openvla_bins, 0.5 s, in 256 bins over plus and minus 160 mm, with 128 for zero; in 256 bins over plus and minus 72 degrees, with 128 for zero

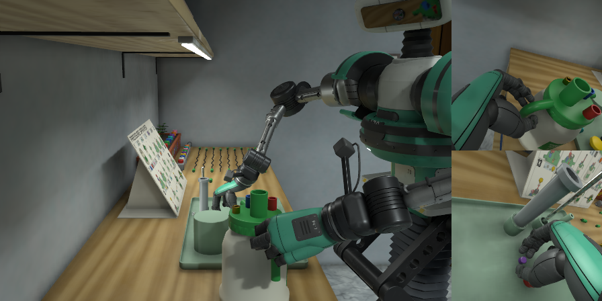R -1 208 1252, 0 98 21, -76 -13 63, 18, tips 15 31 125, 24 63 125, 6 63 125, -10 40 66, -22 39 60. L 87 154 719, -16 42 89, 97 -11 22, 21, tips 15 -29 124, 24 -65 125, 6 -65 125, -10 -41 66, -22 -39 60. Base. Camera 474, 1 -98 -20

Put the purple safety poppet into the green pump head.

129 125 127 128 128 128 25 128 132 128 128 125 128 128 125 128 128 128 128 128 128 128 128 128 128 128 128 128 54 128 128 128 128 128 128 128 128 128 128 128 128 128 128 128 128 128 128
